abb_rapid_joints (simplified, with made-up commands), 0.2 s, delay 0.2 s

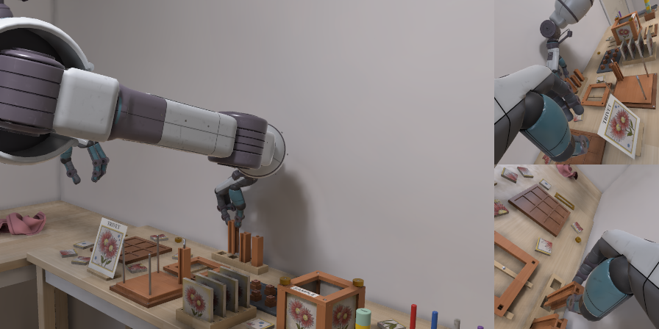R joints 84 0 -93 47 111 -50 -64, 790 232 135, 14 2 -99, -10 99 0, 5, tips 21 39 153, 24 75 155, 9 53 87. L joints 133 111 -129 121 104 -51 -40, 435 474 271, 13 -12 -98, -71 68 -17, 36, tips 22 -30 153, 34 -86 155, 9 -86 154. Torso joints 561. Base. Camera -369 -1225 652, 63 76 -18, 77 -64 2
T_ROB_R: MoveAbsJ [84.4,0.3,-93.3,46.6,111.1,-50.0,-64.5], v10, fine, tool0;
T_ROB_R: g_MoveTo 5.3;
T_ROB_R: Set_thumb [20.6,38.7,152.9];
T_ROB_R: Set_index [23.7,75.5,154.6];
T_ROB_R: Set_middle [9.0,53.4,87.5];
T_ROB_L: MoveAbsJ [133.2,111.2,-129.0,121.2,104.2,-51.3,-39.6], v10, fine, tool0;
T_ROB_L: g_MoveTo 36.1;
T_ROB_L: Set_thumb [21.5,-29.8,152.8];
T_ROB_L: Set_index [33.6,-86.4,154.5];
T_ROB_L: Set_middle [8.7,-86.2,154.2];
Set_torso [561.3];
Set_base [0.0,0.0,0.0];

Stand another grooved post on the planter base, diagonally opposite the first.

T_ROB_R: MoveAbsJ [89.7,6.0,-93.1,62.4,113.3,-55.8,-65.6], v400, fine, tool0;
T_ROB_R: g_MoveTo 0.0;
T_ROB_R: Set_thumb [23.5,55.2,147.9];
T_ROB_R: Set_index [26.7,59.0,149.6];
T_ROB_R: Set_middle [9.1,53.4,81.0];
T_ROB_L: g_MoveTo 36.4;
T_ROB_L: Set_thumb [21.7,-29.9,153.0];
T_ROB_L: Set_index [33.6,-85.9,154.6];
T_ROB_L: Set_middle [8.7,-86.5,154.3];
